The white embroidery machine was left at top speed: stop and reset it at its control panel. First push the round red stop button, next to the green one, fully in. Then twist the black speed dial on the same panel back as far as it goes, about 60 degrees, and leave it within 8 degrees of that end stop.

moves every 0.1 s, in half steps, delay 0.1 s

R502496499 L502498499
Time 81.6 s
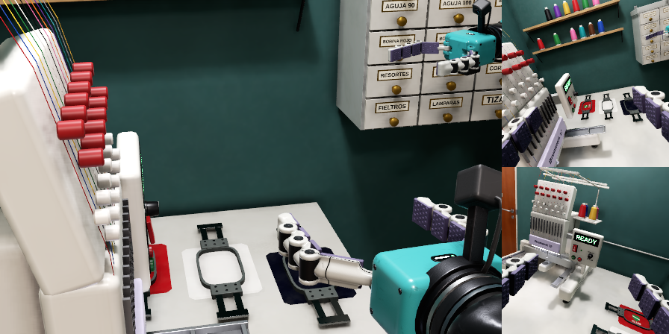C524 R571576533412507453453502588116e639493517 L522569375471507595596504529116e611505355

R492500494499500498500
R472504486500500494460
R446514475499500490460 L504496499
R422520464499502484460
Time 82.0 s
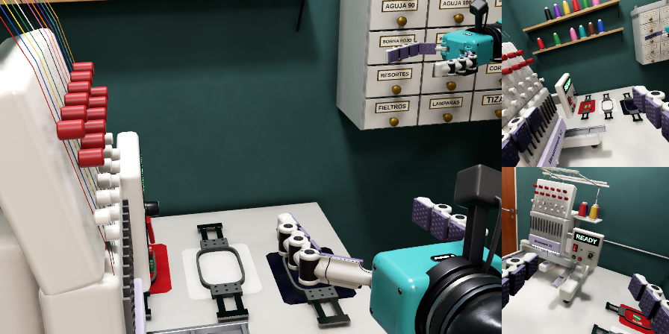C524 R569577532412508453453503588116e638493517 L522570375471507595596504529116e611505355

R400530454498502480460
R387536445497504478460
R378544438497504476460
R373550435498506473460
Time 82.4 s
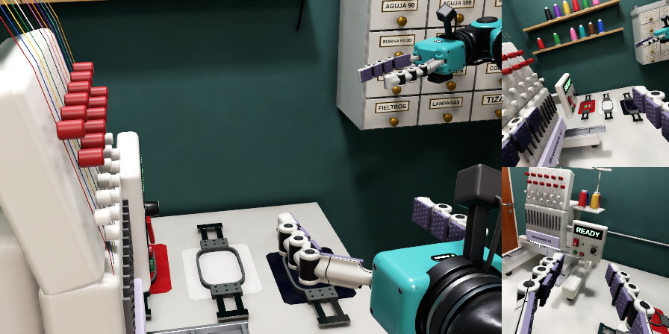C524 R551582524414518453454510588036e629492512 L522569375471507595596504529116e612505355

R374554430498506473463
R374556430498506473500
R377560429498506473500
R379562429498506473500
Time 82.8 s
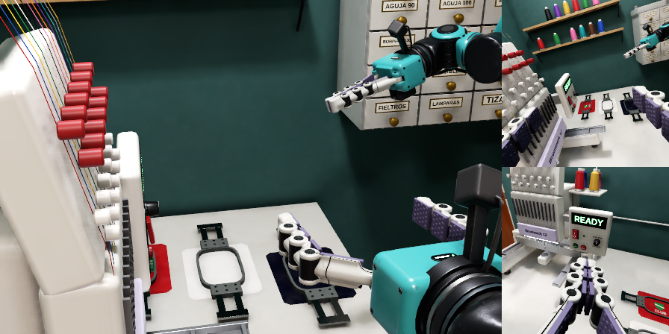C524 R532591514416529455458517589000e617494508 L522569375471507595596504529116e612505355

R381566426498508473500
R383568426498508473500
R384572425498508473500
R386574424498508473500
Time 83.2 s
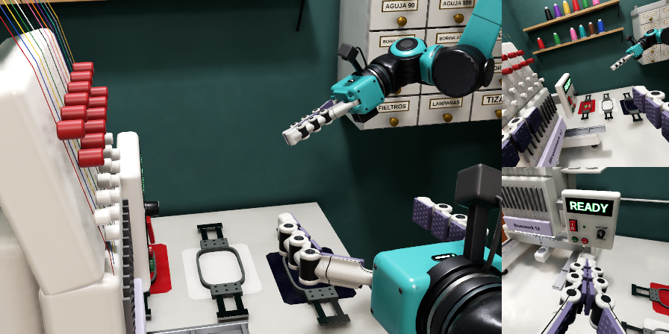C524 R513602503419540457464524590000e605498503 L522569375471507595596504529116e612505355

R387576426498510473500
R389580426498510473500
R391582425498510473500
R393586426500510473500
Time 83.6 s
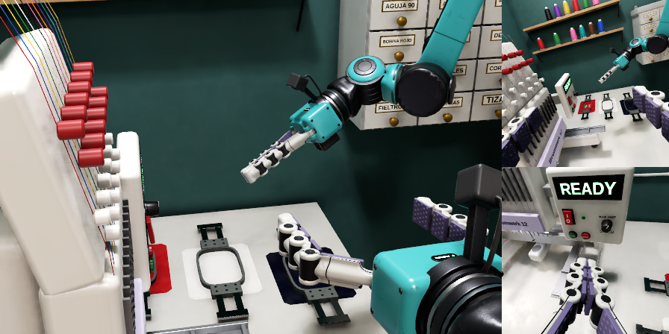C524 R498613494423549459471529591000e596503499 L522569375471507595596504529116e612505355

R400584428500510475500
R409578436499510477500
R425568446500508481500
R439554458500506485500
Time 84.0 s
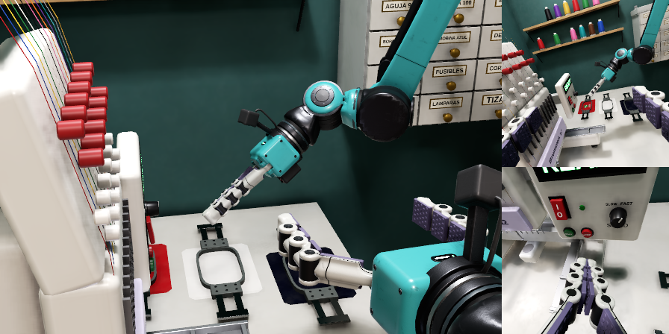C524 R481627482429560463480533592000e582513491 L522570375471507595596504529116e612505355

R459538471501504489500
R478520484500504494500
hold
hold
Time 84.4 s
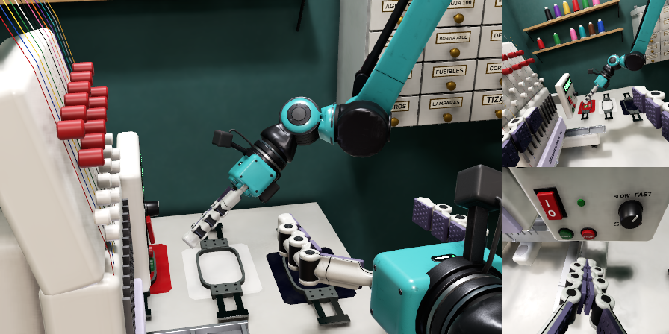C524 R476632479431563464483534593000e578517489 L522569375471507595596504529116e612505355

hold
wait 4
R504494501
hold
hold
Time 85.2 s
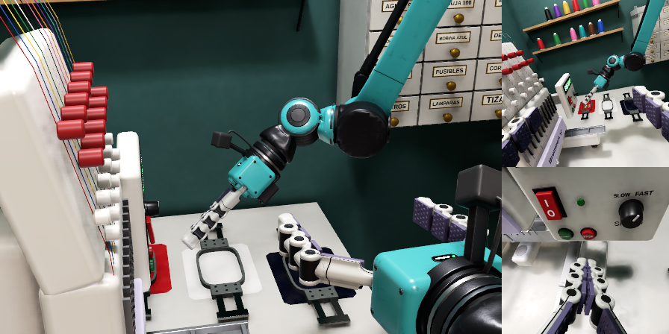C524 R476632479431563465484534593000e578517489 L522569375471507595596504529116e612505355

hold
R500496500
R488500495
R476506491
R462510487
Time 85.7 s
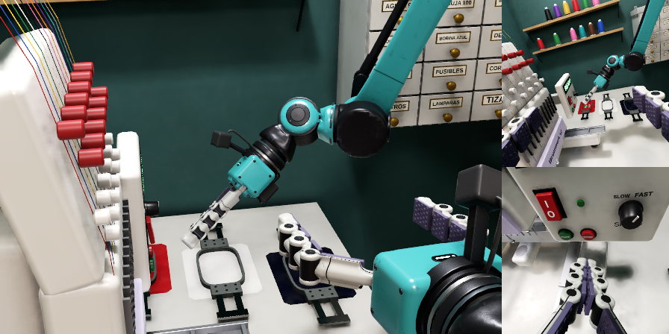C524 R475632478431563465484534593000e578517489 L522569375471507595596504529116e612505355

R453512485
R453510485
R457506488
R466500492
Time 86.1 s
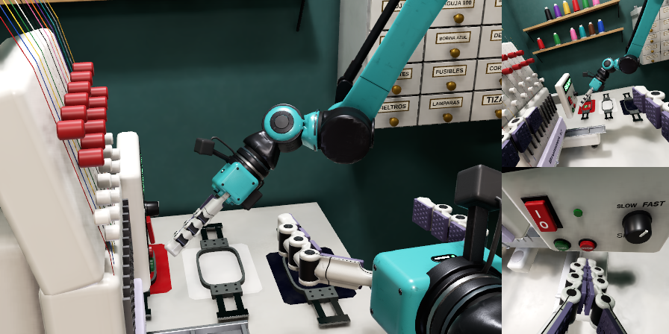C524 R468635476431563465484534593000e576521487 L522570375471507595596504529116e612505355

R473498494
R480496496
R484496497
R489496497
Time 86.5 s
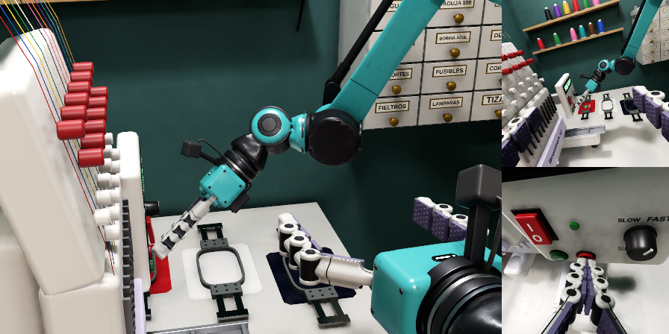C524 R464635475431563465484534593000e574523487 L522569375471507595596504529116e612505355

hold
hold
hold
R508496504494500502500
R525494513488500502540
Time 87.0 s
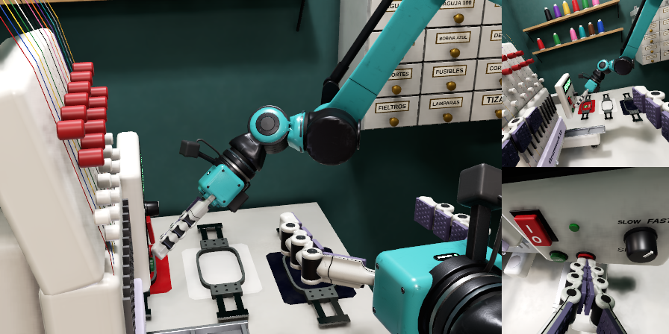C524 R464635475432564465484534593000e574524486 L522569375471507595596504529116e612505355

R540486527479500500540
R552474545472502498540
R543460558465500496540
R525450566460500494532 L504496501
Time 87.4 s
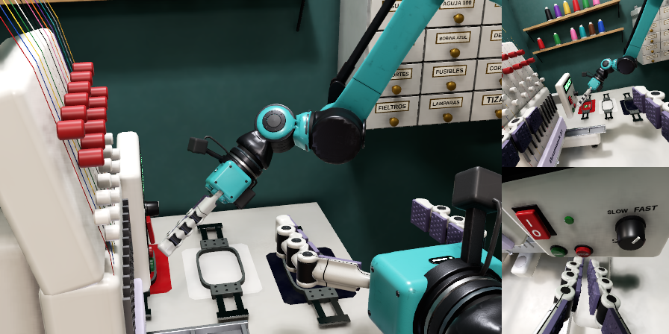C524 R467634478432561460484541590019e575523490 L521570375471507595596504529116e612505355

R497450564460498494500
R474452556464498492500
R460462540475500495500
R455470524484500497500
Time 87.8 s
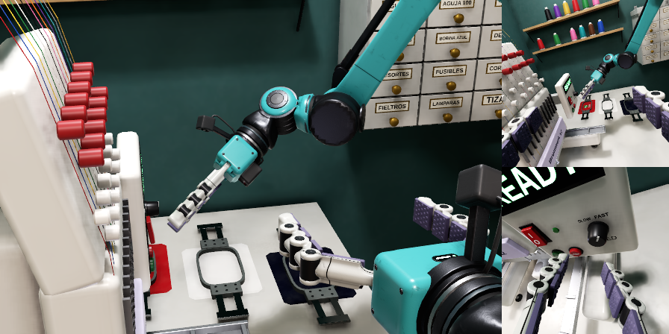C524 R469627488434554448486559580051e577523498 L522569375471507595596504529116e612505355

R461478510 L504496499
R470486503
R481490500
R491494499
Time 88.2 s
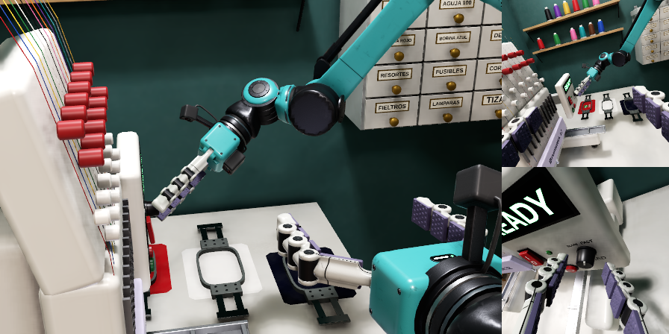C524 R462624491435552444487564575050e576526500 L522569375471507595596504529116e612505355

hold
R501496497501500502466
R502496499
hold
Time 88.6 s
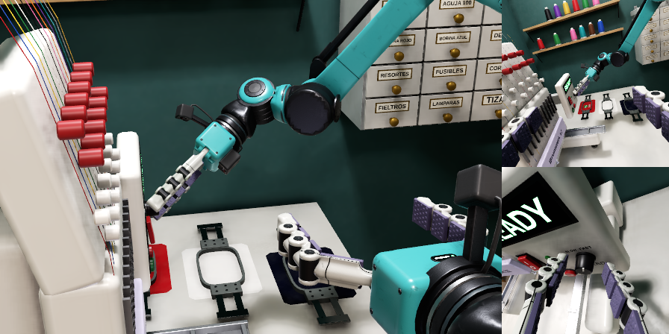C524 R461624491434551444487564575043e576527500 L522569375471507595596504529116e612505355

hold
hold
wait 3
R503498501511500501500
R503496501522500504500
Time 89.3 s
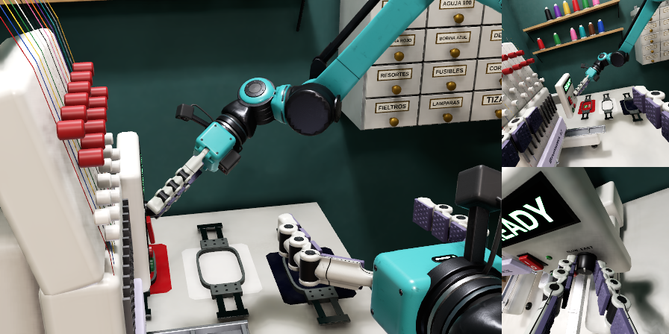C524 R461623490434551444486564575025e576527500 L522569375471507595596504529116e612505355

R503496501533500506500
R502496499542500508500
R502496499547500508500
R502496499549500508500
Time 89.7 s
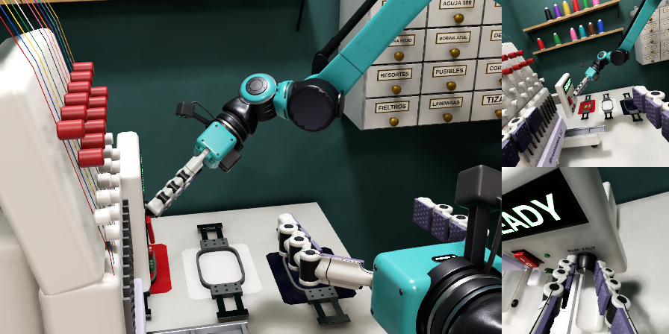C524 R461623490433557452485553583025e577523497 L522569375471507595596504529116e612505355

R502498499549500508500
R502498499549500508500
R503498501547500508500
R503498501549500508500
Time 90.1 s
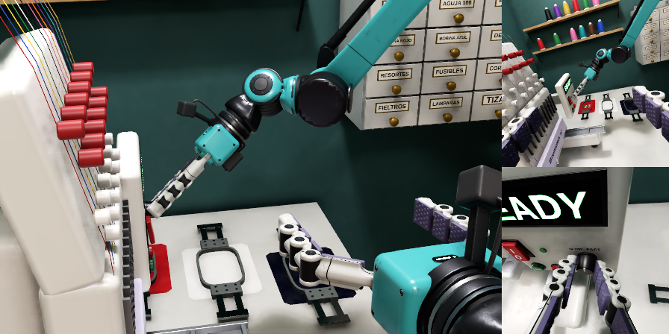C524 R461623490430565470483526595025e580516490 L522569375471507595596504529116e612505355

R503498501547500508500
R503498501549498510500
R501500502549498508500
R501500502549498508500
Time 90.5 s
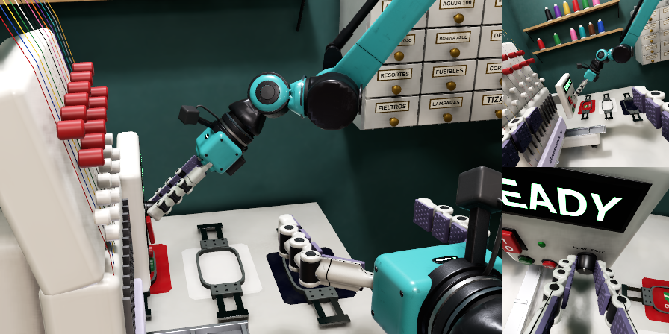C524 R461623489427567487483500599025e581513485 L522569375471507595596504529116e612505355

R501500502549498508500
R501500502547498508500
R501498502542498508500
R501498504533498506500
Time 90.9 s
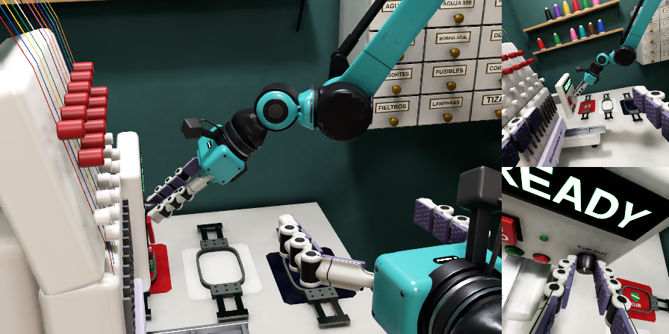C524 R461623489424564505484474595025e580513479 L522569375471507595596504529116e612505355

R501498504522498504500
hold
R502498506509498501500
hold
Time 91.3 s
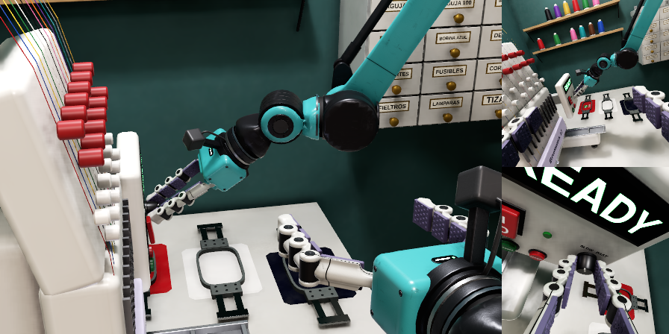C524 R461623489423562510484465592025e580513478 L522569375471507595596504529116e612505355

hold
hold
R500500506504500501525
hold
hold
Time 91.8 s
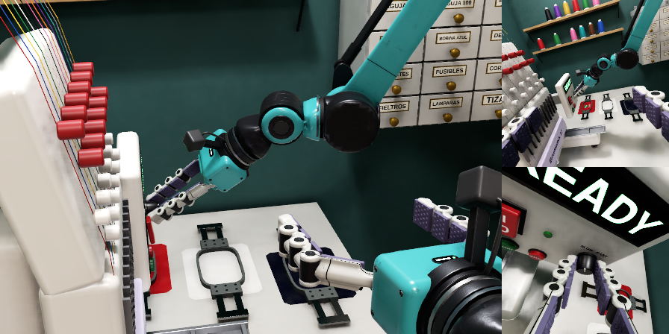C524 R461623489422562511484464592025e580513478 L522569375471507595596504529116e612505355

hold
R503498501
hold
hold
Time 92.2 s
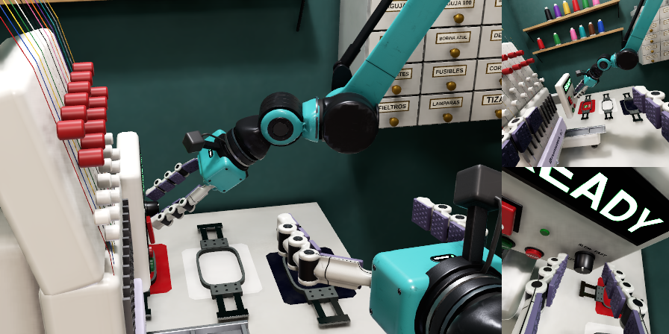C524 R461623489422562512484462591050e580514478 L522569375471507595596504529116e612505355

R513492500
R525488500500500500512 L503498501
R544478501
R563466499500500500540
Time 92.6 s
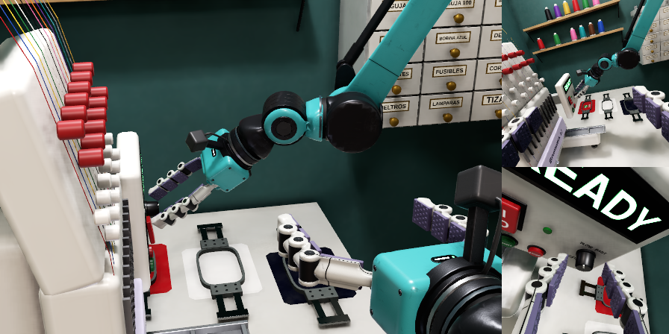C524 R463623489422562512484462591051e580513478 L522570375471507595596504529116e612505355

R583452497
R597442495
R600436492
R594438492
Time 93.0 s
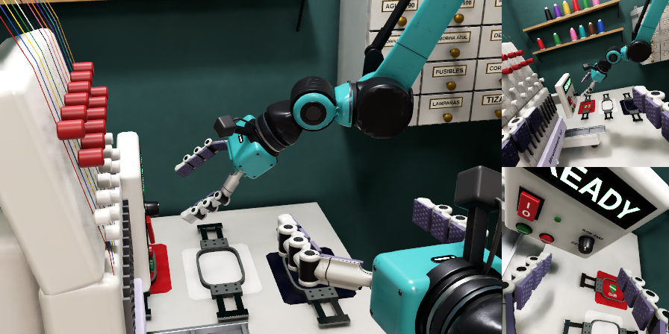C524 R475616489422562512484462591090e587505477 L522570375471507595596504529116e612505355

R577446493
R559456494
R537472497
R520484498
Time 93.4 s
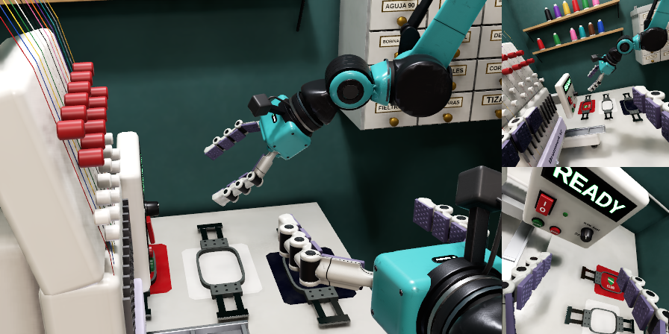C524 R486608487422562512484462591090e598496476 L522570375471507595596504529116e612505355

hold
hold
R503496501
hold
